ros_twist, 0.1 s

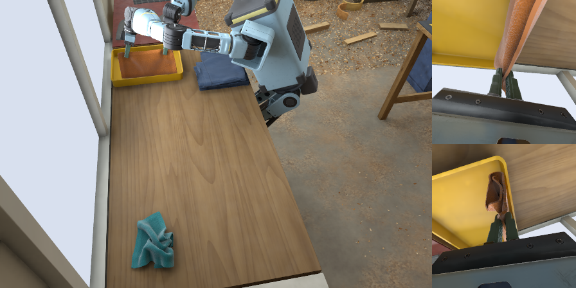R 515 192 162, 18 28 -94, -43 89 18, 8. L 696 271 164, 24 29 -92, -43 89 17, 9. Base. Camera -158 1615 1198, 18 -64 -75, -96 -27 0

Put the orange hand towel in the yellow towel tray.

right_twist: {linear: {x: 0.001, y: 0.004, z: -0.041}, angular: {x: 0.02, y: 0.01, z: 0.00}}
right_gripper: {position: 0.004}
left_twist: {linear: {x: 0.003, y: 0.001, z: -0.041}, angular: {x: 0.00, y: 0.00, z: 0.00}}
left_gripper: {position: 0.007}
cmd_vel: {linear: {x: 0.000, y: 0.000}, angular: {z: 0.00}}
